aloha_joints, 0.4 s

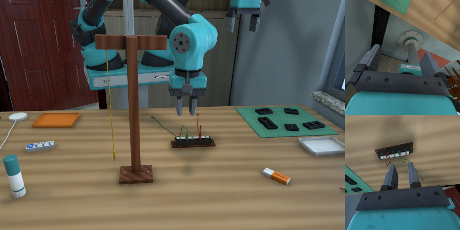R joints -19 63 68 -22 59 47, 759 -35 116, -1 0 -100, -26 -96 0, 26. L joints -9 18 110 -24 57 23, 542 283 305, 0 0 -100, 0 -100 0, 94. Camera 1362 -332 408, -83 36 -42, 38 92 3
[-0.152, 0.318, 1.926, -0.417, 0.994, 0.399, 1.00, -0.328, 1.092, 1.181, -0.385, 1.030, 0.823, 0.28]

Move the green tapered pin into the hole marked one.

[-0.152, 0.318, 1.926, -0.416, 0.994, 0.398, 1.00, -0.336, 1.165, 1.058, -0.375, 1.067, 0.808, 0.28]
